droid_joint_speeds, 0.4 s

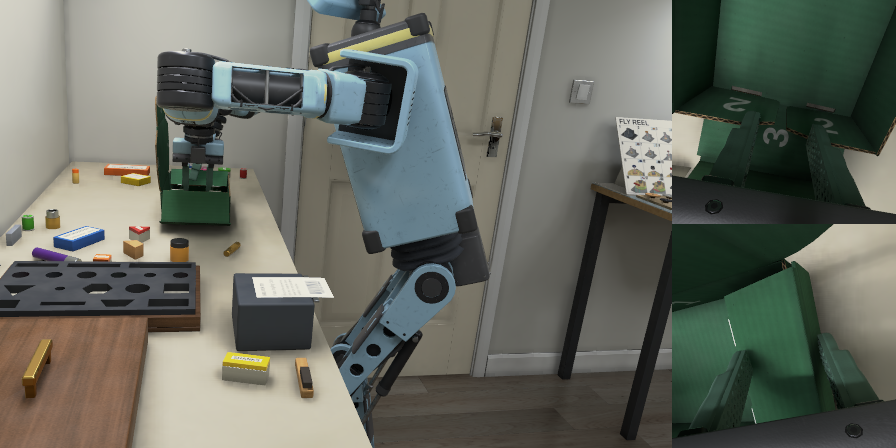R joints 105 30 -94 100 80 -64 51, 516 -56 68, 16 31 -94, 35 -91 -24, 53. L joints 115 37 -104 115 88 -78 9, 426 137 78, 1 -1 -100, -93 -36 -1, 39. Torso joints 449. Base. Camera -108 1436 434, 15 -95 -28, -98 -18 9

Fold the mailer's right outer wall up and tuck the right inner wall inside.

[-0.03, 0.00, -0.21, 0.32, -0.90, -0.01, 0.56, 0.63, 0.00, 0.00, 0.00, 0.00, 0.00, 0.00, 0.00, 0.62, 0.000, 0.000, 0.000, 0.000]
